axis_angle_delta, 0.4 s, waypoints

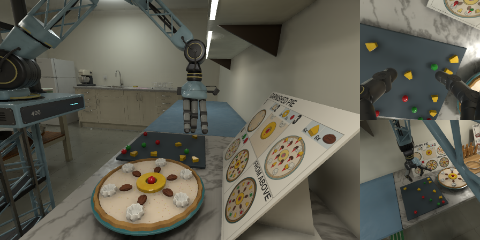R 740 40 117, 0 -6 -100, 8 -100 6, 71, tips 0 -55 176, 30 121 160, 0 39 178, -30 125 157. Camera 714 -603 305, -4 97 -25, 100 5 3

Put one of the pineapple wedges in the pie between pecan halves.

position: 1.3 7.0 -1.7; rotation: 0.17 -0.01 0.99 10.9; gripper: 4.5; thumb: 0.0 1.7 0.0; index: 0.0 0.3 -0.3; middle: 0.0 -1.0 0.0; ring: 0.0 0.1 0.0
